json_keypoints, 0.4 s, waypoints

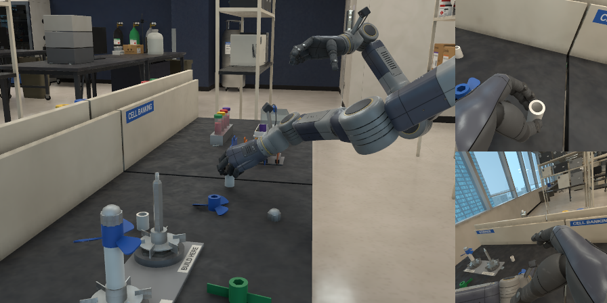R 536 -89 365, -2 85 -52, 94 19 27, 96, tips 15 -12 123, 21 106 124, 4 106 125, -13 107 122, -28 104 102. L 731 38 57, 51 -45 -73, -67 -74 0, 21, tips 15 -28 124, 24 -64 125, 6 -64 125, -10 -40 60, -21 -40 55. Base. Camera 226 1157 438, 40 -88 -26, -91 -42 1
{"right": {"points": [538.6, -191.5, 427.8, 481.0, -100.4, 349.4, 590.3, -77.9, 381.0], "thumb": [14.9, -12.0, 123.1], "index": [21.1, 105.6, 124.2], "middle": [3.9, 106.3, 125.3], "ring": [-12.6, 106.7, 121.6], "little": [-28.1, 104.3, 102.2]}, "left": {"points": [669.8, 92.3, 145.5, 716.8, 22.6, 57.3, 744.6, 53.5, 57.5], "thumb": [15.0, -27.5, 123.9], "index": [23.7, -64.4, 125.1], "middle": [5.9, -63.6, 124.6], "ring": [-9.9, -40.0, 60.0], "little": [-21.3, -39.9, 54.5]}, "base": [0.0, 0.0, 0.000]}

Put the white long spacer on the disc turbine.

{"right": {"points": [538.4, -191.4, 427.9, 480.8, -100.4, 349.4, 590.1, -77.8, 381.1]}, "left": {"points": [665.7, 125.2, 171.6, 718.0, 61.3, 83.5, 735.6, 81.2, 83.6], "thumb": [16.0, -37.5, 121.6], "index": [22.8, -58.6, 123.4], "middle": [5.9, -60.3, 123.5], "ring": [-9.8, -41.3, 56.9], "little": [-21.3, -40.9, 52.9]}}
